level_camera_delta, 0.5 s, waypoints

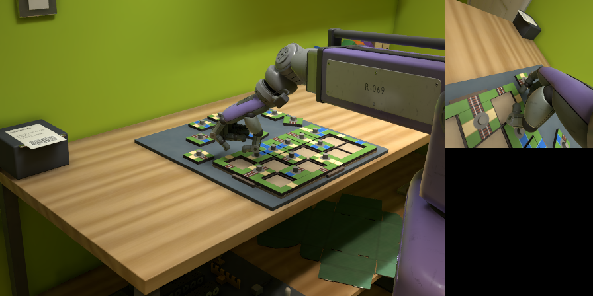R 48 478 1082, 1 100 -1, -98 1 21, 9, tips 18 27 104, 18 68 105, 7 35 86, -9 31 78, -18 32 70. Camera 517, 2 40 92, 100 -4 0

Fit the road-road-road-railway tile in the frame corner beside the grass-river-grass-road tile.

R421510530501555501499t500500500m499501501r500500499l500500500
